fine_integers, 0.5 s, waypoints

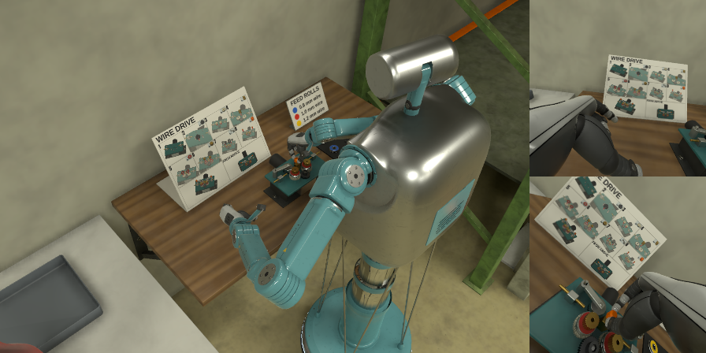R 416 -2 139, 0 0 -100, 100 -1 0, 3, tips 15 34 124, 16 60 125, 7 45 64. L 349 315 157, 26 -69 -67, -94 -35 0, 54, tips 15 0 125, 15 -94 125, 6 -43 74. Base. Camera -483 970 1461, 50 -46 -73, -67 -74 0
41625,-186,13884,-22297,-22087,58,331,1490,3406,12383,1562,5999,12482,692,4475,6368,34868,31510,15705,20629,-14351,9121,5396,1482,33,12455,1532,-9425,12534,601,-4301,7378,0,0,0

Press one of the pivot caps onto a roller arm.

44817,7185,13484,-22281,-22129,21,0,1619,4364,12096,1672,5137,12196,690,4475,6356,34854,31537,15718,20619,-14352,9126,5443,1487,34,12452,1443,-9464,12529,602,-4303,7389,-17,17,10
